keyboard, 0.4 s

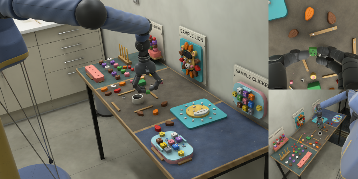R -27 857 1665, 0 100 1, -100 0 -10, 17, tips 0 -21 159, 15 18 160, -15 18 160. Base. Camera 1735, -5 45 89, 99 11 0

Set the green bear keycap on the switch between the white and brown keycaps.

> d19 r1 s108 e20 x14
